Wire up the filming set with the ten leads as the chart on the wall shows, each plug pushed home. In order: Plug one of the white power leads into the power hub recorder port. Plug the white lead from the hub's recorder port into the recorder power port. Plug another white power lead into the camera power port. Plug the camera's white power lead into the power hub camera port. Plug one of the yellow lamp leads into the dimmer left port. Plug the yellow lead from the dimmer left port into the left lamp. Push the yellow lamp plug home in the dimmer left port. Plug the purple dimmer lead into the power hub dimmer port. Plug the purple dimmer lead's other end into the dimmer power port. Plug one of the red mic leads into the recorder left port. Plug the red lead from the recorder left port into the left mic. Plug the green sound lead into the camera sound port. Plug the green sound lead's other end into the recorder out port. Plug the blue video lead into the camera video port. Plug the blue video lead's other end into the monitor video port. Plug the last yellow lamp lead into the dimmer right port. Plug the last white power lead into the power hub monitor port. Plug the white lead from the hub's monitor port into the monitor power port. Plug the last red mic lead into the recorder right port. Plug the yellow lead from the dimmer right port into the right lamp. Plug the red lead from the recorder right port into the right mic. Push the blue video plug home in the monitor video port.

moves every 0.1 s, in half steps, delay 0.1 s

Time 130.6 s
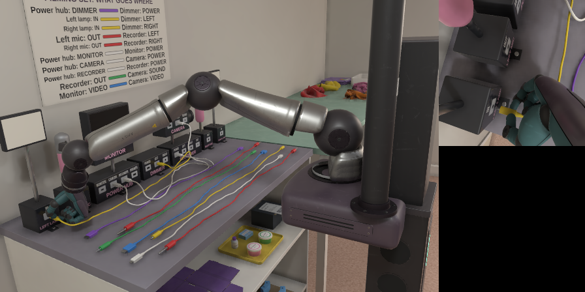C517 R381625487425564484543566562001t517535606i519556608m507545563r490543555l478542551e489543496

R495498506
hold
Rt501507497i501493496
Rt501508496i501492495
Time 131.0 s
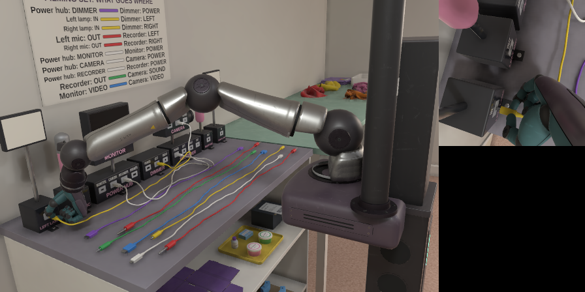C517 R380625488425564484543566562001t517535606i518556608m507545563r490543555l478542551e489544496

Rt501509496i502491495
Rt501510495i502489494
Rt502514492i503486491r500500501
R500496504t504522486i505479485m500500501l501499501
Rt504526482i506476481
R495496508i506476480
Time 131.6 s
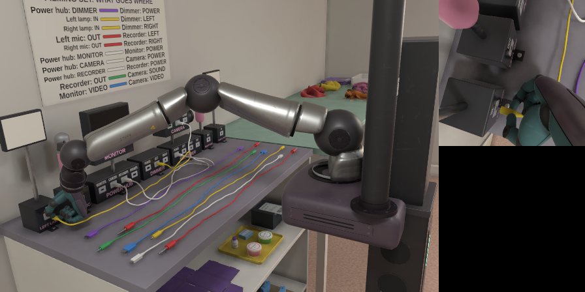C517 R380625488425564484543566562000t517535606i518556609m507545564r490543556l478541551e489544496

R493496509t504526481m500500499r500500499
R491496513i506475479l500501499
R489494515t505526481
R489494515
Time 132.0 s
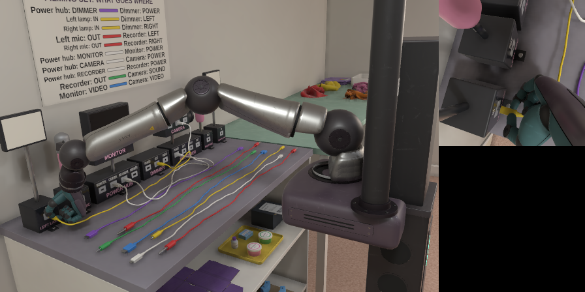C517 R379625488425564484543566562000t516536606i518557609m507545563r490543556l478542551e488545495

R486494517
R484494517
R482494518
hold
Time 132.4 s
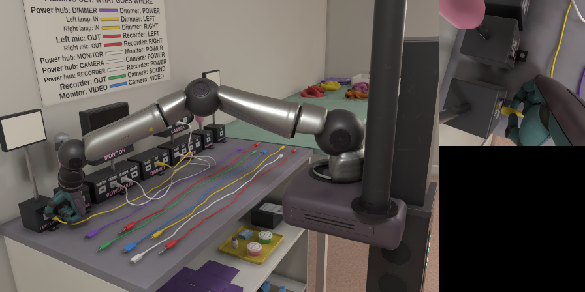C517 R378625489425564484543566562000t514537605i518557609m507545563r490543556l478542551e488547495

hold
hold
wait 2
R497496508
R502498502t507525483
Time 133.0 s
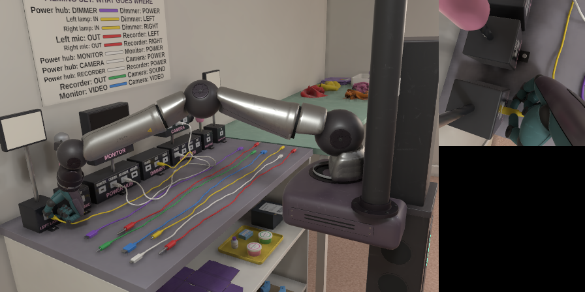C517 R378625490425564484543566562000t514537605i518557609m507545563r490543556l478542551e488547495

R502498500t506519489i504481486m500500503r500499502l500499501
Rt504505498i501494495m500499506r500498506l501498505
R502496502t503495501i499505499m500499510l501497506
Rt503494501i499507499m500498506r500499508l501498506
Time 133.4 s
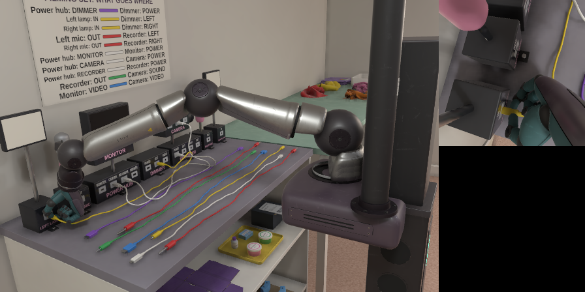C517 R378625489425564485543566562000t515536606i518557608m507544567r490541560l479540554e488547495

Rt503494501i499508500m500499504r500499505l500499504
Ri500504500m500500502l500500502
Rt500499500i500501500r500500501l500500502
Ri500499500m500501502
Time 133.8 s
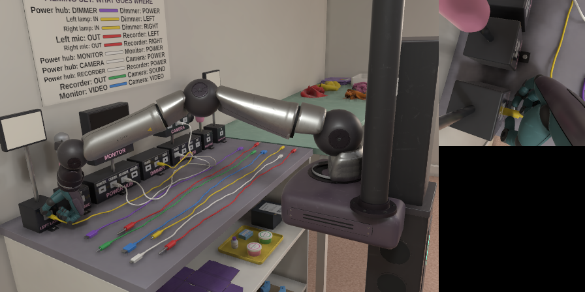C517 R377625490425564484543566562009t518530607i518564608m507543573r490540566l479539559e488546495

R504496498
R508490497t500501500
R519478492
R532462483
R551440471
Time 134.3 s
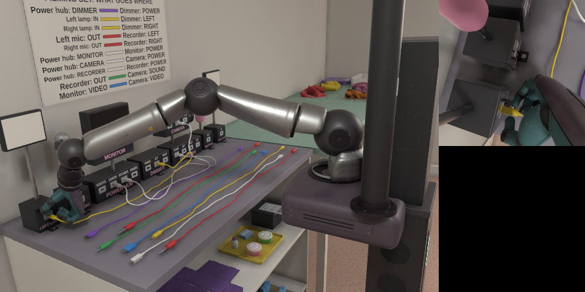C517 R379623489425564484543566562008t518531607i518564608m507544574r490540566l479539560e489543496

R566420460
R581406451502500500500e551390497
R589398448504500498500
R595396451509500493500
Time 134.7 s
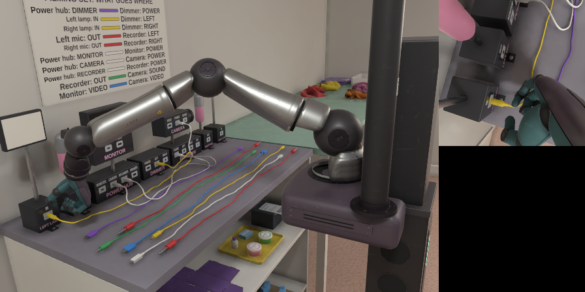C517 R388612483424564485542566562008t518531607i518564608m507544574r490540566l479539560e496527496

R600396459511500489500
R606402482515498487500
R612412509517498486500
R612432547519498486500
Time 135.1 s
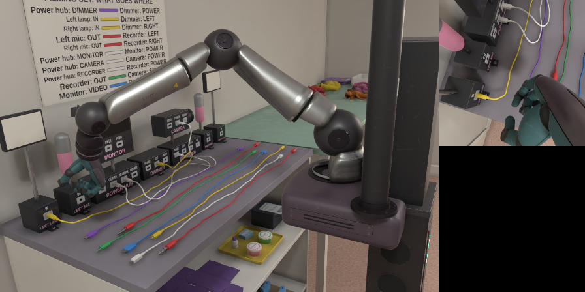C517 R403596477427568488545560567008t518531607i518564608m507544574r490540566l479539560e507512495

R607450577519500486500
R599470602519500486500
R591484615520500484500
R587494623520500484500
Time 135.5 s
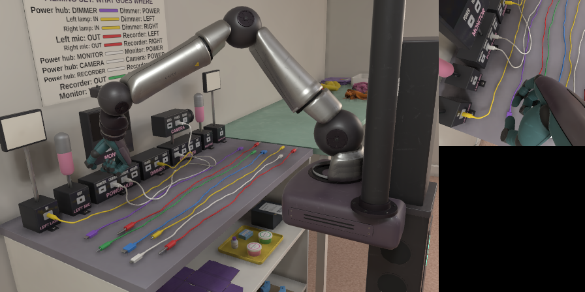C517 R420589488433574495548549572008t518531607i518564608m507544574r490540566l479539560e519502498

R584498627520500484500
R584498627519500486500
R584498627519500486500
R582498626519498486500
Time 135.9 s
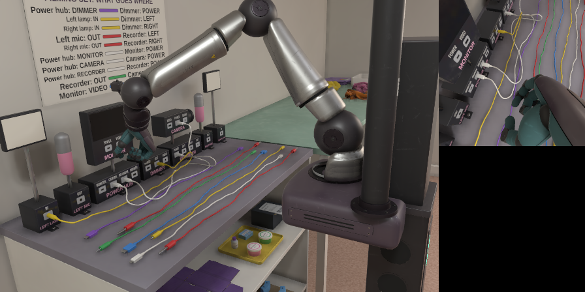C517 R433589507439579503552537577008t518531607i518564608m507544574r490540566l479539560e528497502

R582498626519498486500
R582498626519498486500
R584498627519500486500
R584498627519500486500
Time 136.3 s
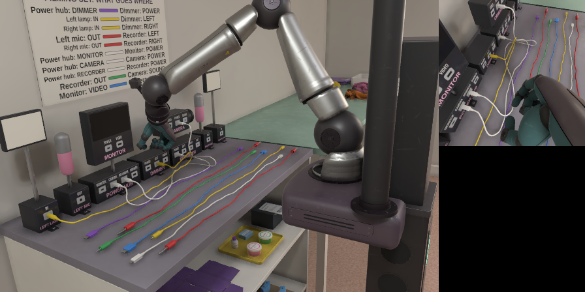C517 R446589527445583510553525581008t518531607i518564608m507544574r490540566l479539560e537493503

R582498626519500486500
R580502626519500486500
R576508628519500486500
R564524627519500486500
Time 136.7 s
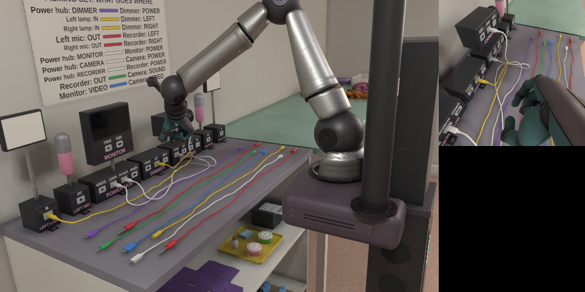C517 R459589547451585519555513583008t518531607i518564608m507544574r490540566l479539560e542492505

R546542625517500488500
R514568610513500491500
R483590593511500495500
R453604574
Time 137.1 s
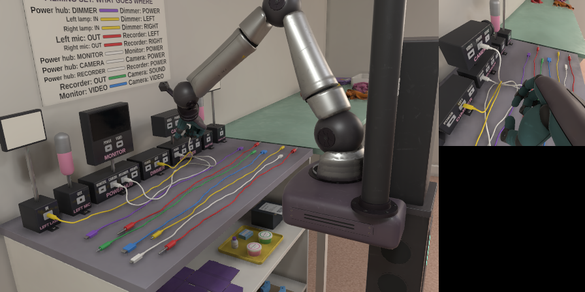C517 R465596566457587526555502584008t518531607i518564608m507544574r490540566l479539560e538497512

R434608562
R420600557
R414586554
R423566547
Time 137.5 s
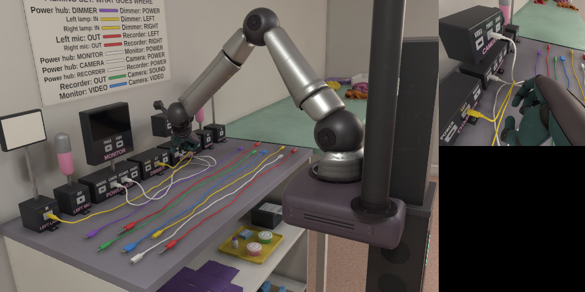C517 R455612577458587528555500584008t518531607i518564608m507544574r490540566l479539560e525511522

R438546536
R462526522
hold
hold
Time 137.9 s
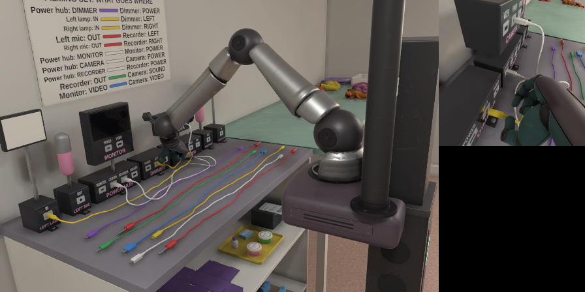C517 R446620583458586528555500584008t518531607i518564608m507544574r490540566l479539560e519519525

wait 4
R500500500
R500500498
hold
R500498498
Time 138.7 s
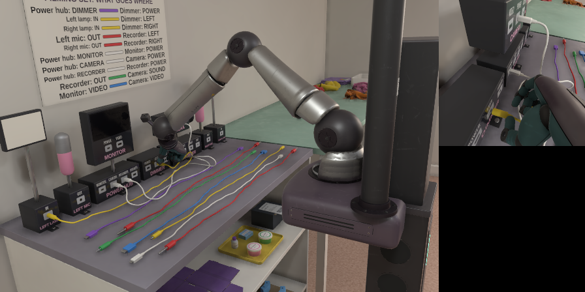C517 R445620583458586528555500584008t518531607i518564608m507544574r490540566l479539560e518520525

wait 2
R502506500
R502516500498498498500
R502522500
R502522500
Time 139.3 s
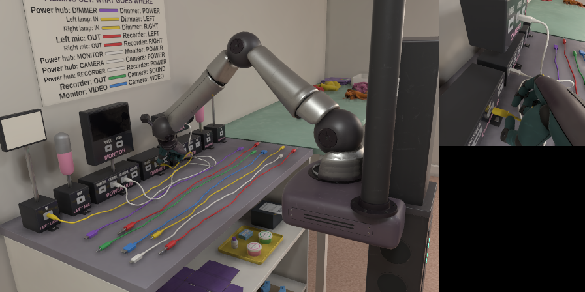C517 R445621583458587527555500584008t518531607i518564608m507544574r490540566l479539560e518521526

R504518500500500500500
R502512500
R502506500
hold
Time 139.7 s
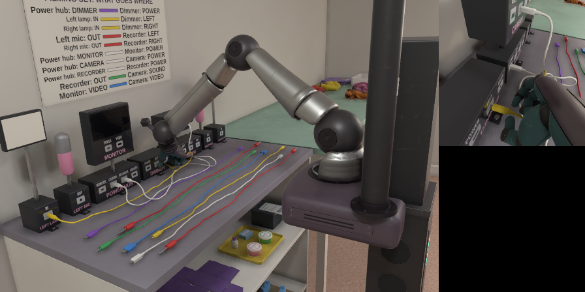C517 R445624583458587527554500584008t518531607i518564608m507544574r490540566l479539560e517522526

hold
hold
R502500500t500504500i501495500
R504502500
Ri500495500
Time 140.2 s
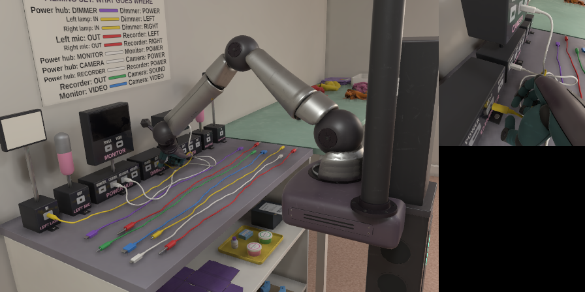C517 R445625583458587527554500584003t518534607i518560608m507544574r490540566l479539560e517522526

R502500500t500502499i500495500
Ri500495500
R498500500t500497500i501495500
R496500502i501495500
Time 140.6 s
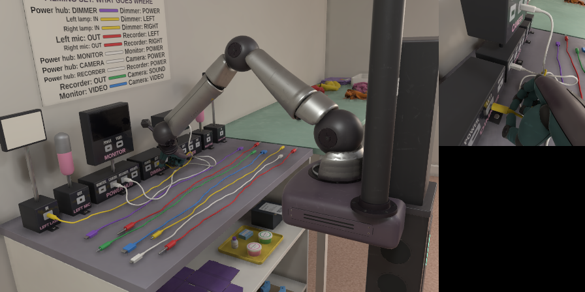C517 R445625583458587527554500584000t518535606i519555608m507544574r490540566l479539560e517522526

R492500503t501504498i501495497m500500499r500500499l500500499
R489500505t501512495i502491494m500500497r500500497l501500497
R487498507
R483498508t502513494i502489493m500500497r500500497l501501497
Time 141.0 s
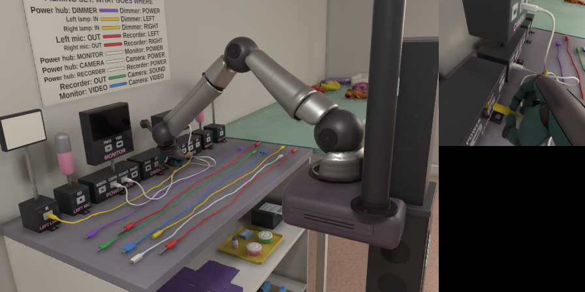C517 R445625583459587527555500584000t517536606i520554608m507544572r490540564l479539557e516524527

R479496510t502514493i501487492m500500497r500500497l501500497
Rt503515492i502486491m500500497r500500497
Rt504516491i503485490m500500497r500500497l500500498
Rm500500497r500500497l500500498
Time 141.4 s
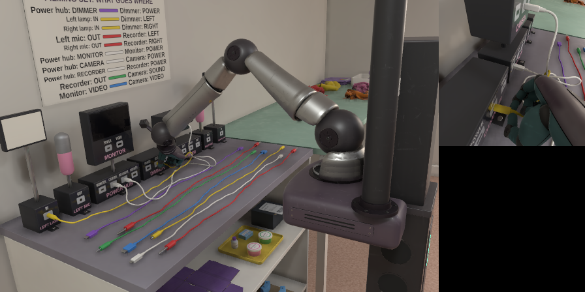C517 R444626584459587527555500584000t516537605i519554607m507544568r490540560l479539554e515525527

Rm500500497l500500498
Rm500500497r500501498l500501498
hold
R490494501m500501497r499501499
R496496500
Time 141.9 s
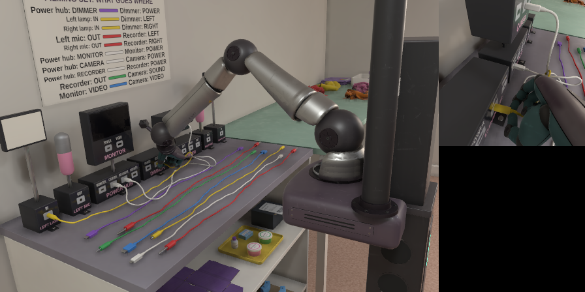C517 R444626584459587527555500583000t516537605i519554607m507544564r490541557l479540552e515525527

R502498500l500501499
R504498498t503511494i502490493m500499502r500500501l500500501
Rt502501500i500501499m499499506r500498503l500500504
Rt501494501i498509501m499497508r500499506l500499504
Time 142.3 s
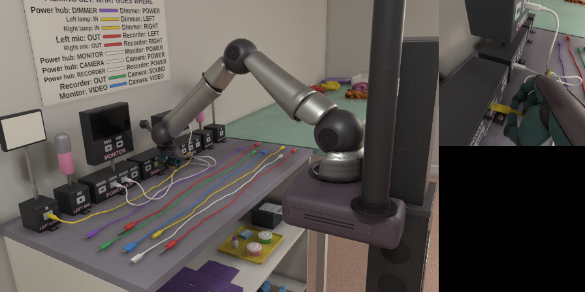C517 R444626584458587527555500584000t517537605i520554607m507544565r490540558l478540553e516524527

Rt500493501i498510501m500499508l500499503
Rt500492501i498509501m500500503r500500504l501498503
Rt500497501i499503500m500500502l501499503
Rm500501502r500500502
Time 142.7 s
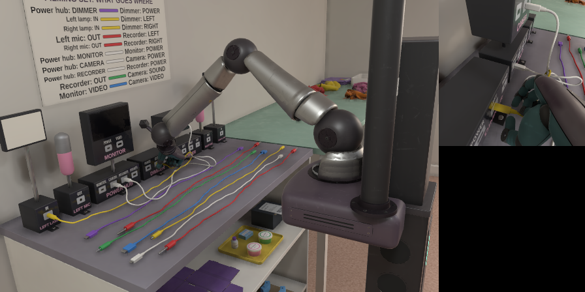C517 R444626584458587527554500584009t517530607i517565608m506543572r490539564l479539558e516524527

Rt500501500i500499500
R504494500r500501501l500500501
R506490497
R515478485e507476487
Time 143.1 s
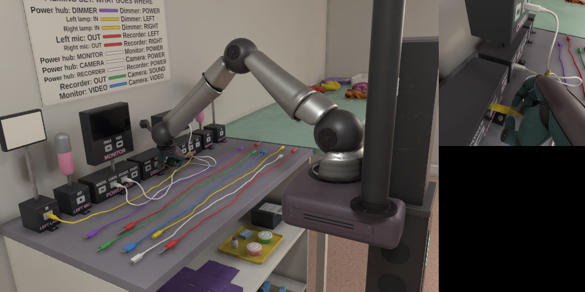C517 R444625584458587527554500584008t517530607i518564608m506543574r490540565l479539559e516524527

R525464470
R535444447500496502500
R541430426502490504500t500497500i500503500
R535428411503478506500
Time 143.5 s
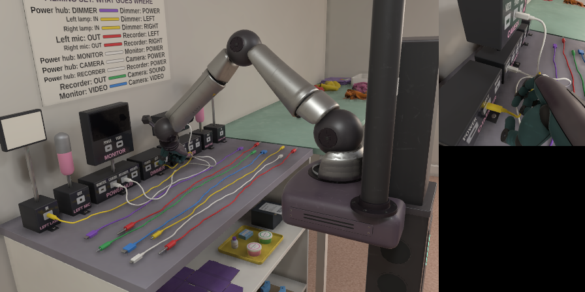C517 R448618578457586527553500585009t517530607i518564608m506543574r490540566l479539559e520515523

R525436404507466511500
R508450398509458511500
R492462397511452513500
R476476393511450511500
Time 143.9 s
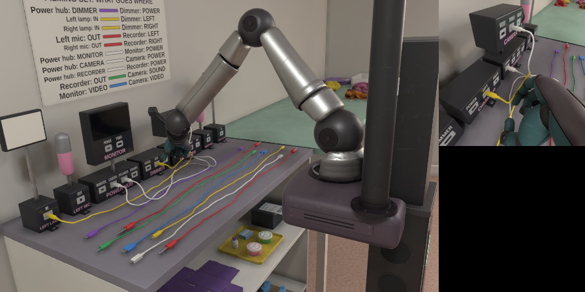C517 R450609562448583521535498594013t517528607i518567608m506543574r490540566l479539559e527504514

R466484394511448511500
R458492396511448507500
R452496395511448507500
R448498395512448505500
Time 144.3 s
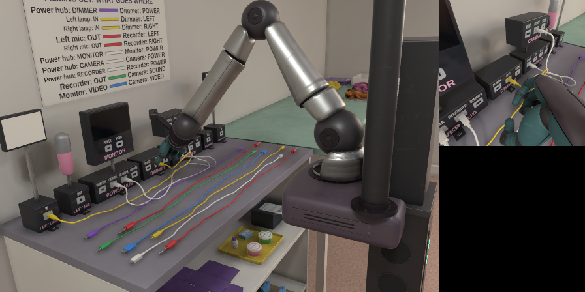C517 R443607546440579511509493599013t517528607i518567608m506543574r490540566l479539559e528501510

R448500395510448503500
R446498394508448499500
R448498397508448497500
R446496394507448495500
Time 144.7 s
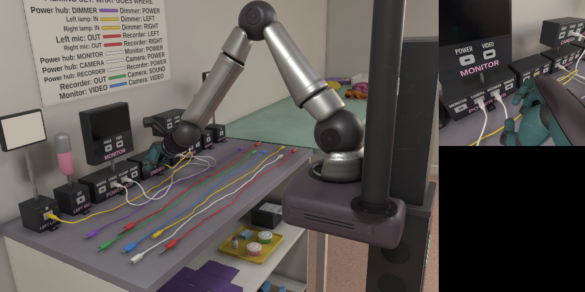C517 R434607529438579498481488597013t517528607i518567608m506543574r490540566l479539559e525501508

R446498396505448492500
R446498396503448490500e488508495
R447498399501448488500e487508493
R447496399499448488500
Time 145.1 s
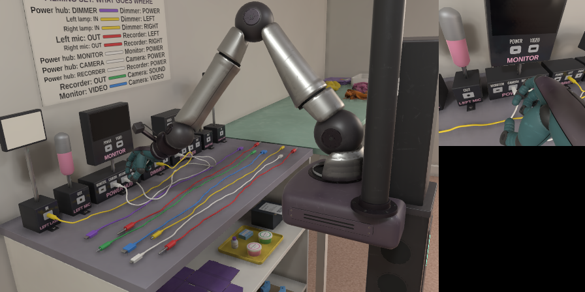C517 R425608513445582483454488588013t517528607i518567608m506543574r490540566l479539559e523502507

R447498399497448486500
R447502401495448485500
R449510403496450484500
R452526409494450483500
